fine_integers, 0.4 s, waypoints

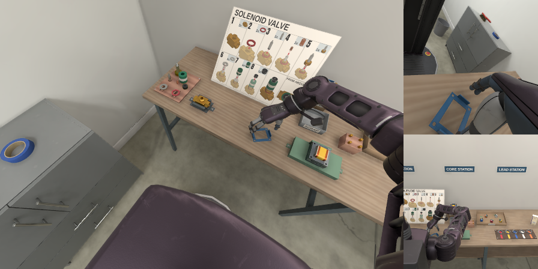R 490 -5 744, 0 0 -100, -59 80 0, 81, tips 12 -8 104, 20 87 105, 6 87 105, -8 34 55, -18 33 50. Base. Camera 108 34 1235, 42 26 -87, 53 -85 0
49006,-524,74367,-9828,29822,9,8060,1245,-788,10354,2020,8701,10500,554,8685,10519,-846,3353,5527,-1802,3297,5007,0,0,0

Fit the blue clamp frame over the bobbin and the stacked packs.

49004,-623,71277,-9787,29807,6,8005,1235,-792,10335,2013,8710,10545,547,8731,10504,-847,3353,5494,-1783,3298,4959,13,-2,1
